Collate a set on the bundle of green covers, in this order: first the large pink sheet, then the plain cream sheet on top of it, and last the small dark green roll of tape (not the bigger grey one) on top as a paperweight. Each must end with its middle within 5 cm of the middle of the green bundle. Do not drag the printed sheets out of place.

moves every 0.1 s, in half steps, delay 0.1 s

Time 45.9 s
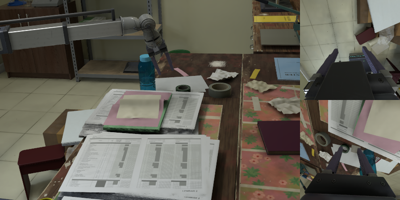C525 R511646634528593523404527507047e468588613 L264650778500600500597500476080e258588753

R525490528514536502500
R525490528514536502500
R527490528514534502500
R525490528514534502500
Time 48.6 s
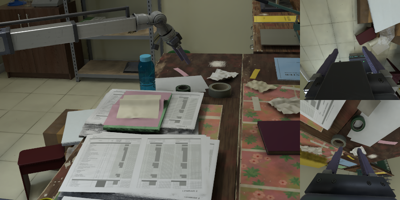C525 R534645657547586521460500592047e481591636 L264654778500600500597500476080e258591753

R498554498e507546503 L498558500e500546500
R498552500e502546502 L498556500e500546500
R498550500e500546502 L498558500e500546500
R498550500e500546502 L498558498e500546500
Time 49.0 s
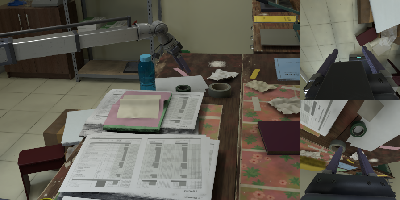C525 R534656657546586520460500592047e481602636 L264664778500600500597500476080e258602753

R498550498e500546500 L498556498e500546500
R498552498e502546500 L498558498e500546500
R498550498e500546500 L498556500e500546500
R498546500e498546500 L500552500e500546500
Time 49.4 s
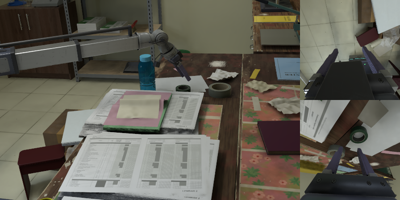C525 R534666657546587520460500592047e481612636 L264674777500600500597500476080e258612753

R498534500e491544497 L500542500e500544500
R498518500e494526499 L498524500e500526500
R498502498
L498496498
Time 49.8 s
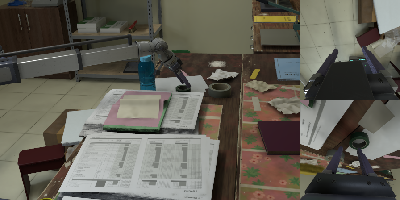C525 R534674657548586521460500592047e480620636 L264683778500600500597500476080e258620753

hold
hold
hold
R498502500 L498504500
R498516500e500520502 L498518500e500520500
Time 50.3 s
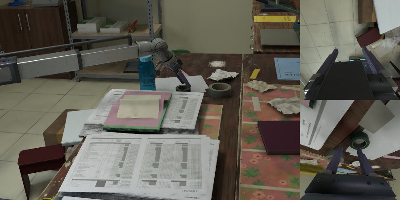C525 R534674656548586521460500592047e480620636 L264683777500600500597500476080e258620753

R498532500e500536502 L498534500e500536500
R498540500e500544500 L498542500e500544500
R498536500e500540500 L498538500e500540500
R498522498e500526500 L498524498e500526500
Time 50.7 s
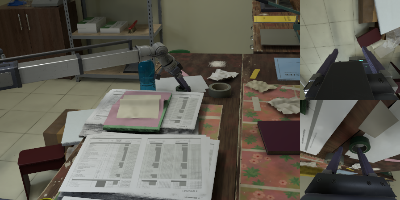C525 R534680657547586521460500592047e481626636 L264689778500600500597500476080e258626753

hold
hold
R500494500
hold
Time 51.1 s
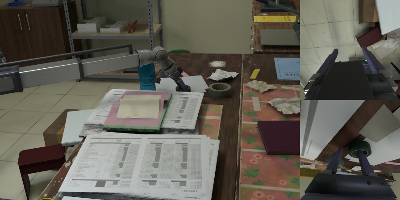C525 R534683656547586521460500592047e480629636 L264692777500600500597500476080e258629753

hold
R498496498500500500460
R498496498500500500460
R498496500500500500460
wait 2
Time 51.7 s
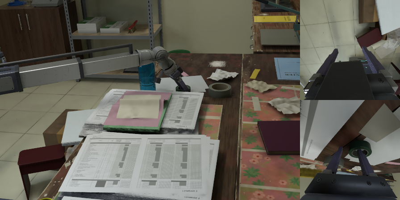C525 R534683657547586521460500592043e481629636 L264692777500600500597500476080e258629753

R498496498500500500461
hold
hold
hold
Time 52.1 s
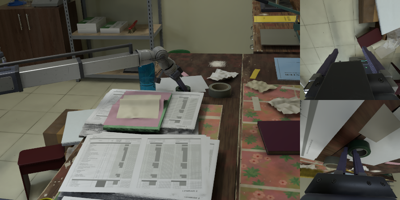C525 R534683656547586521460500592015e481629636 L264692777500600500597500476080e258629753

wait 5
R498494500
hold
hold
R498492502 L498494500
R498482502e498488502 L498486500e500488500
R498470500e498474500 L498472500e500474500
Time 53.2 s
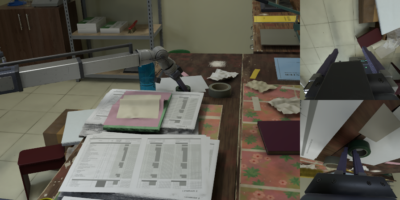C525 R534683657547586521460500592014e481629636 L264692777500600500597500476080e258629753

R498456498e498462498 L498458500e500462500
R498444498e494454499 L500446498e500454500
R498434498e489452496 L500438498e500452500
R498436500e491454497 L498438500e500454500
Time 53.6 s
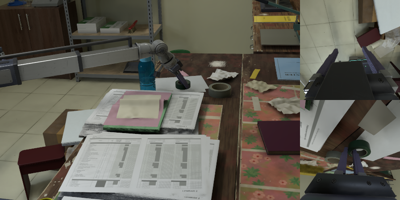C525 R534674657548585521460500592014e481622636 L264683777500600500597500476080e258622753

R498438500e494454499 L498438500e500454500
R498442500e498454500 L498440500e500454500
R498440498e498454500 L498438498e500454500
R498440498e498454500 L498438498e500454500
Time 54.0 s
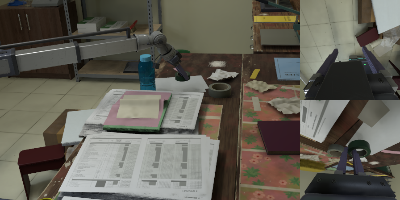C525 R534664657549585521460500592014e480612636 L264673778500600500597500476080e258612753

R498442500e498454500 L498440498e500454500
R498440500e498454500 L498438500e500454500
R498440500e498454500 L498440500e500454500
R498444498e500454500 L498442500e500454500
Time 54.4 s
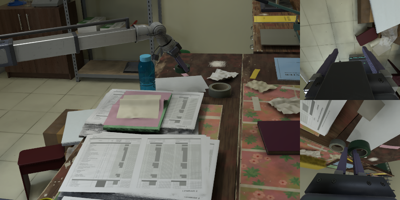C525 R534654657549585521460500592014e480602636 L264663777500600500597500476080e258602753

R498452498e507454503 L498450500e500454500
R500464500e507466503 L498464500e500466500
L498482498
hold
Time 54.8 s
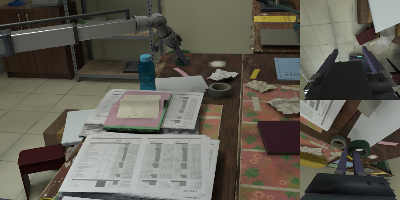C525 R535646657547586521460500592014e481592636 L264655778500600500597500476080e258592753

hold
R496496499
hold
hold
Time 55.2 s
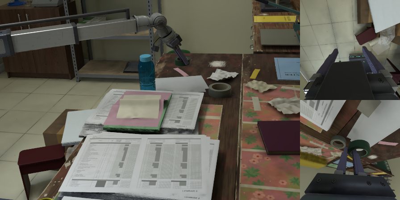C525 R534646657547586521460500592014e481592636 L264655777500600500597500476080e258592753

R482496479
R464496455
R446494432
R438494419
